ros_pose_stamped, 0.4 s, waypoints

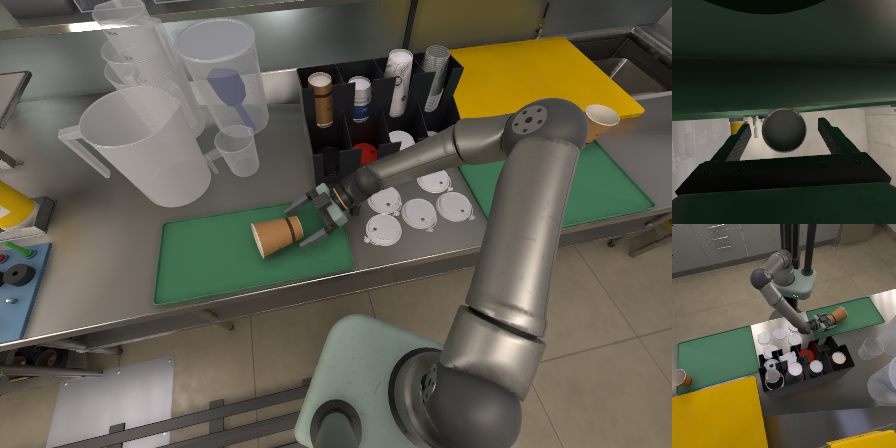R 292 390 36, -67 64 -37, -69 -72 0, 96. Base. Head 20 60. Camera -5 173 671, 47 17 -87, 35 -94 0
pose: {position: {x: 0.2920, y: 0.3902, z: 0.0355}, orientation: {x: -0.770, y: 0.306, z: 0.519, w: 0.209}}
gripper: {position: 0.0962}
base: {forward: 0.0000, left: 0.0000, turn_left: 0.000}
head: {pan: 0.355, tilt: 1.052}

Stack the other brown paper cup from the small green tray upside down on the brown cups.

pose: {position: {x: 0.2919, y: 0.3902, z: 0.0345}, orientation: {x: -0.770, y: 0.307, z: 0.519, w: 0.208}}
gripper: {position: 0.0547}
base: {forward: 0.0001, left: 0.0000, turn_left: 0.000}
